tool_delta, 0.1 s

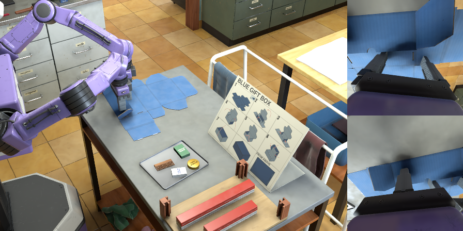R -224 1107 1412, 1 100 1, -41 -1 91, 0. L -217 1125 1549, 2 100 0, -21 0 98, 90. Base. Camera 1140, -1 63 77, 100 1 0

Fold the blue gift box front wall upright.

R494497513501501500500 L501501528500502503501 B500500500
